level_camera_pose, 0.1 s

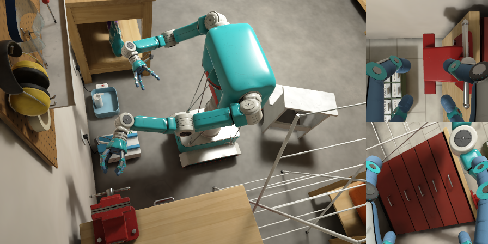R -29 1253 845, 55 19 -81, -75 -32 -58, 126, tips 0 -73 123, 72 0 123, 0 72 123, -72 0 123. L -146 1087 304, -15 2 -99, -69 72 12, 56, tips 0 35 123, 35 0 123, 0 -35 123, -35 0 123. Camera 2096, 12 89 44, 99 -13 0
R493813461555519419425468442126t500500500i500500500m500500500r500500500 L464772326485502401431572512056t500500500i500500500m500500500r500500500

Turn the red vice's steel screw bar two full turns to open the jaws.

R493819461555520419425468442126 L464777326485502401431572512056
